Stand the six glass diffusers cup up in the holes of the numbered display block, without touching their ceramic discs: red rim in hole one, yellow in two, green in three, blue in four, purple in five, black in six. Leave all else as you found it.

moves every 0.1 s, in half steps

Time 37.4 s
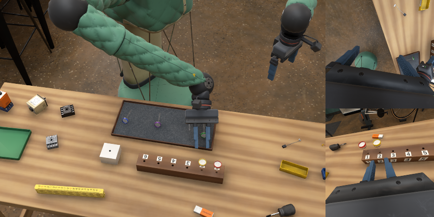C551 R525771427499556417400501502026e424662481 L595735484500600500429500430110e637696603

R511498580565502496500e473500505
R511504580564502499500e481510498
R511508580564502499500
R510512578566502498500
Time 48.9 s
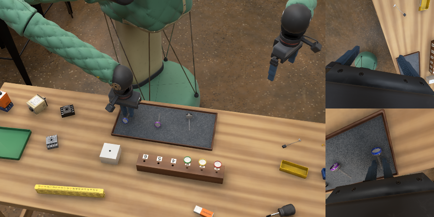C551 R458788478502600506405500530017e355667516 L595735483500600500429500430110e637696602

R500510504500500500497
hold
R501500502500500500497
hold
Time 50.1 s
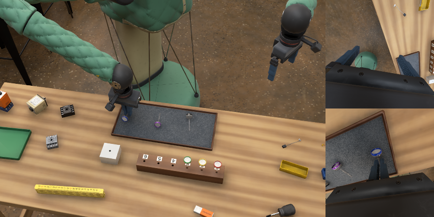C551 R458785478502600504405501530004e355667517 L595735483500600500429500430110e637696602

R521442474467496505500e521472498
R538444447452496511500
R554448421444496513500
R560460414445496512500e545536433
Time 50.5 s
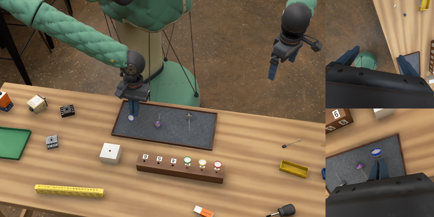C551 R467774465494595471404503526005e361661514 L596735484500600500429500430110e637696602

R553470419451496509500e540548433
R548478427454496507500e548538435 L497496504
R547478429457498508500
R547480434458498510500
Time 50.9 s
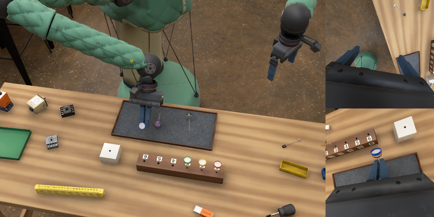C551 R477770449489581443403504524005e371666503 L595735483500600500429500430110e637696602

R547482434460498509500
R548486431460496509500
R547488429458496510500
R549488424454498512500
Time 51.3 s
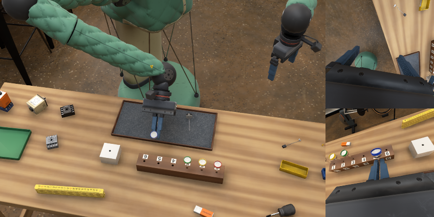C551 R487768434485560422402503521005e389662493 L595735483500600500429500430110e637696603

R553490422453498513500
R556494420451498514500
R552500429453498513500e630526446
R538508447461498511500e597542453
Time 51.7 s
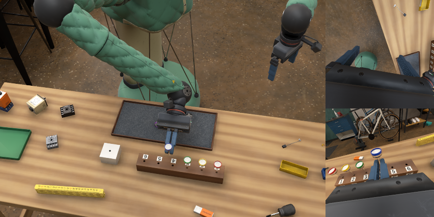C551 R498768418482530407402501519005e415661483 L596735483500600500429500430110e637696602

R521516467475498508500
R507518487488500504500 L497494504
R500512500
R497506504
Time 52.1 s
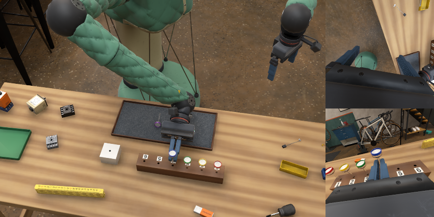C551 R500771415481522404402500519005e424666479 L595735483500600500429500430110e637696603

R499500503
hold
hold
R499498503
